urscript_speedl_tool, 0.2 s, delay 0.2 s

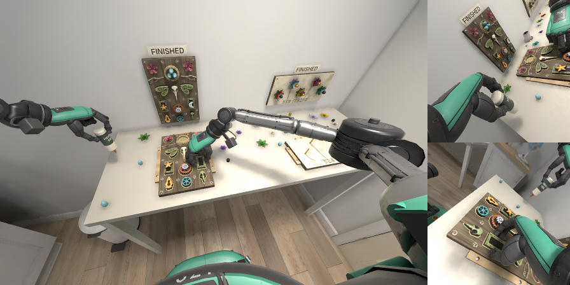R -47 465 346, 0 100 -1, -97 0 -22, 31, tips 15 23 125, 24 69 126, 7 69 125, -10 41 61, -22 40 55. L -382 338 361, 8 98 16, -46 18 -87, 28, tips 15 -26 124, 24 -68 125, 6 -69 125, -10 -43 56, -22 -42 51. Base. Head -12 42. Camera 499, 1 72 69, 100 -1 0

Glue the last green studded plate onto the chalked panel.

speedl(in_tool([0.000, 0.000, 0.000, 0.00, 0.00, 0.00]), a=5) # right
rq_move(157) # right
set_thumb([0.000, 0.000, 0.000]) # right
set_index([0.000, 0.008, 0.000]) # right
set_middle([0.000, 0.008, 0.000]) # right
set_ring([0.000, 0.000, 0.006]) # right
set_little([-0.001, 0.000, 0.005]) # right
speedl(in_tool([0.000, 0.000, 0.000, 0.00, 0.00, 0.00]), a=5) # left
rq_move(221) # left
set_thumb([0.000, 0.000, 0.000]) # left
set_index([0.000, 0.000, 0.000]) # left
set_middle([0.000, 0.000, 0.000]) # left
set_ring([0.000, 0.000, 0.000]) # left
set_little([0.000, 0.000, 0.000]) # left
set_base([0.000, 0.000, 0.00])
set_head([0.00, 0.00])
